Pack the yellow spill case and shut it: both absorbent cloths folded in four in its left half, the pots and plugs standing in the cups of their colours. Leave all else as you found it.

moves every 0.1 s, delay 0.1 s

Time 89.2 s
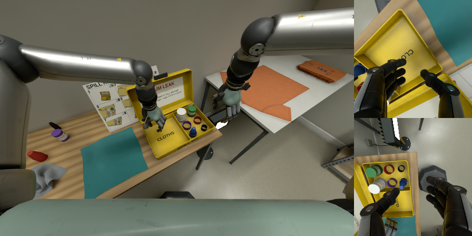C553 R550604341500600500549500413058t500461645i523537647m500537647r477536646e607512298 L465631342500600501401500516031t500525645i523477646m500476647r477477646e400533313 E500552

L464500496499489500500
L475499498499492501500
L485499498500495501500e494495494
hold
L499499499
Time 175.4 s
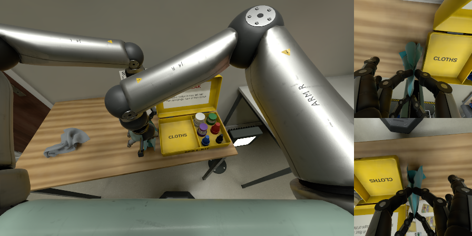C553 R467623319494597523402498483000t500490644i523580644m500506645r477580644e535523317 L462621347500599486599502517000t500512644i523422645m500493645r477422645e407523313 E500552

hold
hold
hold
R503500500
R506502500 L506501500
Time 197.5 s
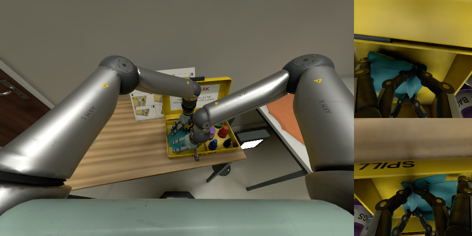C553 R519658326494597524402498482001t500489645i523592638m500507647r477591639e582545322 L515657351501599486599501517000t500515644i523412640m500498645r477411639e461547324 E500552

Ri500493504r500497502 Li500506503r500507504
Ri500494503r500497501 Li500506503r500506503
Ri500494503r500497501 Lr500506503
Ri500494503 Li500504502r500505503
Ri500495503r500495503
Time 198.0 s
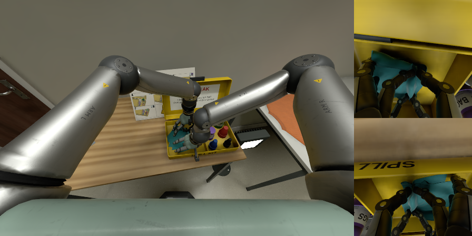C553 R519658326493597524402498482001t500489645i523583642m500507647r477585642e582545322 L515657351501599486599501517000t500515644i523419644m500498645r477419643e461547324 E500552

Ri500496502r500494503 Li500503501
hold
Ri500499500r500498501
Rr500498501
hold
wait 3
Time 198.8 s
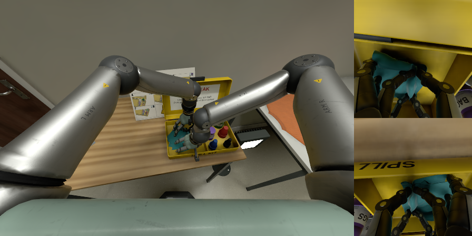C553 R519658326493597524402498482001t500489645i523578645m500507647r477578645e582545322 L515657351501599486599501517000t500515644i523421645m500498645r477422645e461547324 E500552

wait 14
R500501498 L498501499
Le500508500
R500500498 L498500499
R500498498 L498497499
R500492497 L498492498
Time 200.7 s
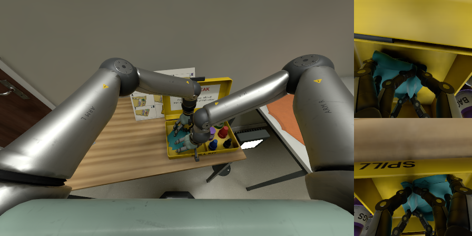C553 R519658326494597524402498482000t500489645i523578645m500507647r477578645e582545322 L515657351501599486599502517000t500515644i523422645m500498645r477422645e460548324 E500552

R499485496 L499486496
R497475495 L498476494
R496467493 L496466494m500515492
R495461492e501470494 L495460493
R494459492e499468493 L494459492
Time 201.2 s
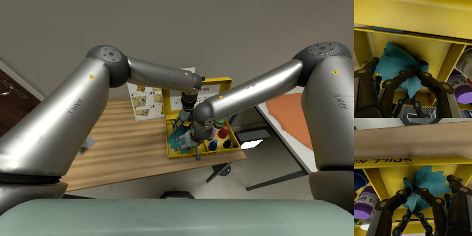C553 R518643323493597524402498482000t500489645i523578645m500507647r477578645e583534320 L514643349501599487599502517000t500515644i523422645m500498645r477422645e455537323 E500552

R489460492e495470494 L489460491
R484461492e490473495 L484461492
R478464491e484475496 L478464492
R474467491499500500500e480476495 L475466492499500500500
R471467491 L472467491
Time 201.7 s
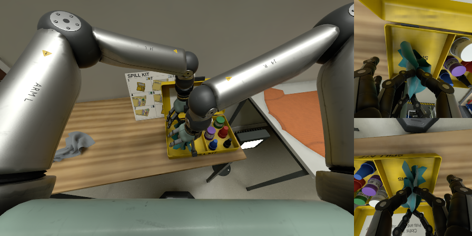C553 R511625320494597524402498482000t500489645i523578645m500507647r477578645e578522317 L506624345501599487599502517000t500515644i523422645m500498645r477422645e446526322 E500552

R471467491 L472468491
R471471491 L471471492
R469477492 L469476493
R465485493 L465484493e471487489
R462492493 L461492494
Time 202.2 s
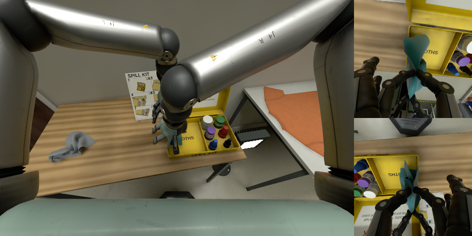C553 R494610316494597524402498483000t500489645i523578645m500507647r477578645e565510315 L490609342501599486599502517000t500515644i523422645m500498645r477422645e429515317 E500552

R459497493 L459497495
R457500493e458501497 L457499495
R458501493e460501495 L458499494
R459500493500500500500e461503494 L458499494
R462500493e464505493 L461499495
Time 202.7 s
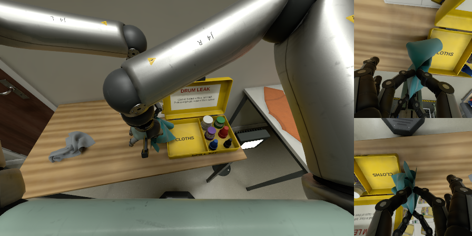C553 R472609313494597524401498483000t500489645i523578645m500507647r477578645e543510313 L467608339501599486599502517000t500515644i523422645m500498645r477422645e410512310 E500552

R465500494e469505492 L465499495
R474500496500500501500e477504493 L474498496
R484500496 L483499497
R494499498 L494499499
L500499499500500501500
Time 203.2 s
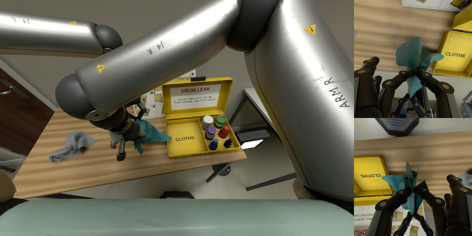C553 R457609312494597523401498483000t500489645i523578645m500507647r477578645e528512309 L452607338501599486599502517000t500515644i523422645m500498645r477422645e397513303 E500552

hold
L501499499
hold
hold
R501500498
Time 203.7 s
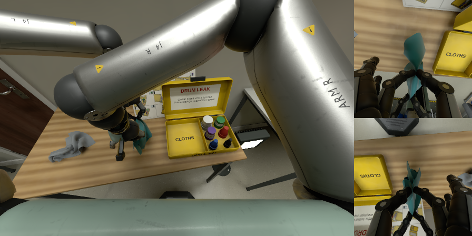C553 R457609312494597523401498483000t500489645i523578645m500507647r477578645e527511309 L452607338500599486599502517000t500515644i523422645m500498645r477422645e397512303 E500552

R503500498 L502499499
hold
hold
hold
L501499499
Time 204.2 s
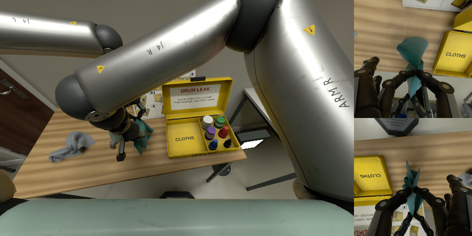C553 R457609312494597523401498483000t500489645i523578645m500507647r477578645e527512309 L452607338500599486599502517000t500515644i523422645m500498645r477422645e397512303 E500552

hold
hold
hold
hold
hold
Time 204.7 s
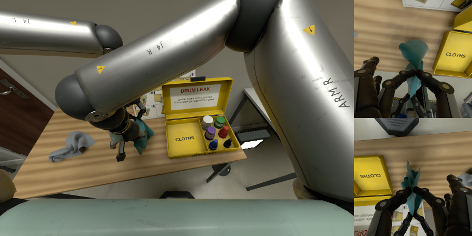C553 R457609312494597523401498483000t500489645i523578645m500507647r477578645e527512309 L452607338500599486599502517000t500515644i523422645m500498645r477422645e397512303 E500552

B500501500
B499506500
B498516500
B496529500
B494540501
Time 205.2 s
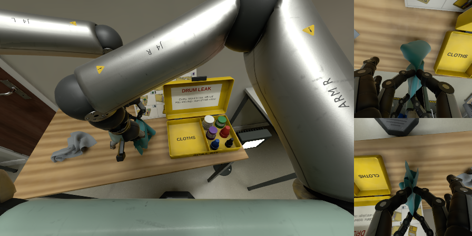C553 R456609311493597523402497483000t500489645i523578645m500507647r477578645e525512308 L451607338499599486599503517000t500515644i523422645m500498645r477422645e395512303 E500552

B493549501
R495500498500500499500 B492554501
B492556501
B492555501
B493551500
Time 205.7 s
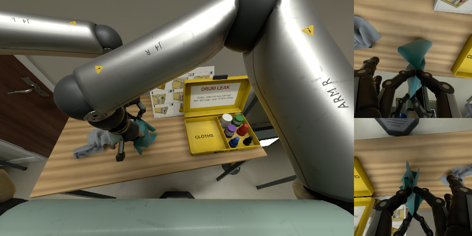C553 R457610312495597523401499483000t500489645i523578645m500507647r477578645e528512309 L452607338500599486599502517000t500515644i523422645m500498645r477422645e398512303 E500552

B494544500
B495536501
B496524501
B498512500
hold
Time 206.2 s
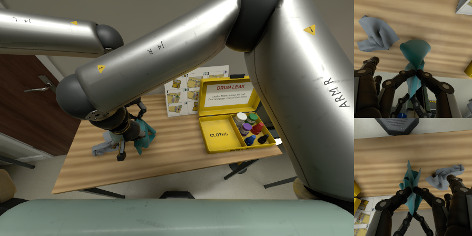C553 R458610312495597523401499483000t500489645i523578645m500507647r477578645e530512309 L453607338501599486599502517000t500515644i523422645m500498645r477422645e400512303 E500552

hold
hold
hold
hold
hold
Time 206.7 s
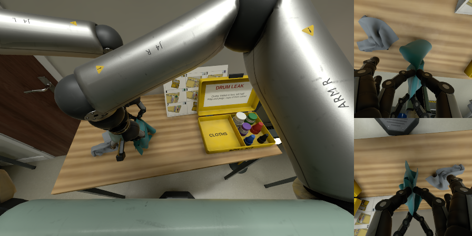C553 R457609311494597523401498483000t500489645i523578645m500507647r477578645e527512308 L452607338500599486599502517000t500515644i523422645m500498645r477422645e397512303 E500552

hold
hold
hold
hold
hold
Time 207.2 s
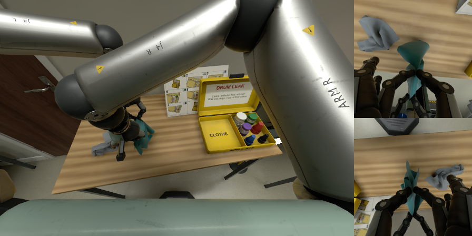C553 R457609312494597523401498483000t500489645i523578645m500507647r477578645e527512309 L452607338500599486599502517000t500515644i523422645m500498645r477422645e397512303 E500552

R502504499 L502504499
R505510500 L505510499
R509518501 L509518501
R512524502 L513524502
R515526503 L516527502
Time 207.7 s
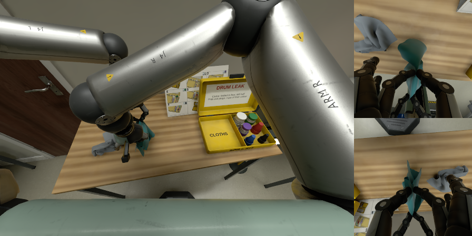C553 R460617312495597523401498483000t500489645i523578645m500507647r477578645e528516311 L455615339500599486599502517000t500515644i523422645m500498645r477422645e400516307 E500552

R517527503501500501500 L518528502
R519527502 L520527502
R521527502e510513509 L522526502
R523526503 L523525502
R524524503 L523524503
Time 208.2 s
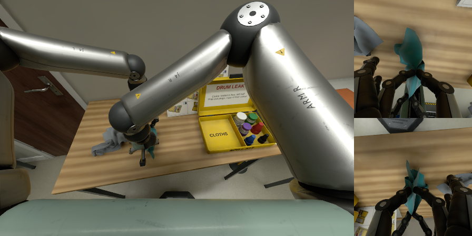C553 R469631314494597524401498483000t500489645i523578645m500507647r477578645e532522315 L465629340500599486599503517000t500515644i523422645m500498645r477422645e407524314 E500552

R525524503 L524524503
R525523504 L525523503
R525523503 L526522503
R526522503 L525522503e526514510
R526522503e516511506 L526522503
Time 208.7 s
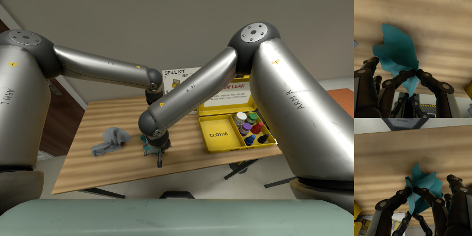C553 R484645316494597524402498483000t500489645i523578645m500507647r477578645e542531321 L479643343500599485599502517000t500515644i523422645m500498645r477422645e423534322 E500552

R527521504 L527521503
R525519503 L525519503
R523518503 L523517503
R518513502 L518513502
R512508501m500479489 L512509500
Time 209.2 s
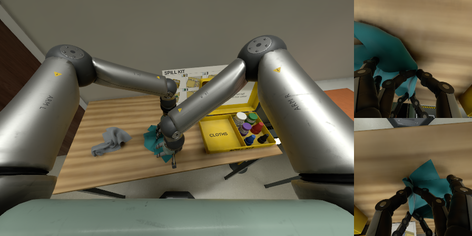C553 R495655318494597523401498483000t500489645i523578645m500507647r477578645e549536323 L491653345500599485599502517000t500515644i523422645m500498645r477422645e434541325 E500552

R506504500t500508496i500506497m500487493r500506497 Lt500493498i500494497m500507496r500494497
Rt500498499i500514492m500501498r500517490 L501500499t500501500i500486492m500493500r500484490
R499499499t500490500i500519489m500512500r500517490 Lt500506501i500481489m500483502r500482489
Rt500489500i500517489m500514500r500513491 Lt500508501i500485490m500482502
Rt500490500i500512491r500511491 Li500489492r500490492
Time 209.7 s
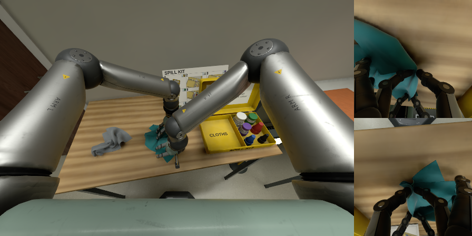C553 R498657319494597523402498483015t500483645i523596635m500515647r477594636e552538324 L493655345500599486599502517015t500518645i523405635m500486646r477405635e437543326 E500552

Rt500495500m500505500r500508493 Lt500503500i500492494m500494500r500492494
Ri500503497 Lt500501500m500498500
Rt500498500i500503497m500501500 Lt500502500m500499500
R502497499t500497500m500503500 L501497499t500503500m500497500
R503494499t500499500m500502500 L502494499t500502500m500498500
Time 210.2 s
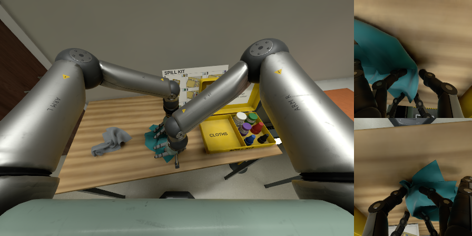C553 R498657319494597523402498483026t500477645i523600632m500520647r477602629e552538324 L493655345500599486599502517025t500522645i523397629m500480646r477397629e437543325 E500552

R502484500t500496500m500504500 L502484499t500505500m500495500
R501473499t500496500m500504500e504478495 L501473499
R500463496 L499463500
R498458494 L497458501
R499460493 L497459502
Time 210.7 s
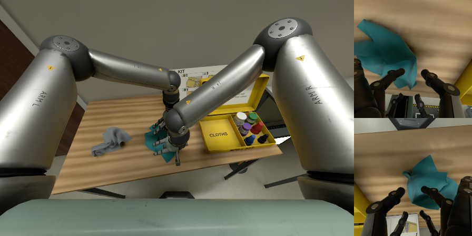C553 R498643318493597524402497483035t500473645i523600632m500525647r477602629e555528322 L493642345500599486599502517035t500527645i523397629m500475646r477398630e435536324 E500552

R500466493 L499466502500501500500
R501479496 L500480501
hold
L500499500
hold
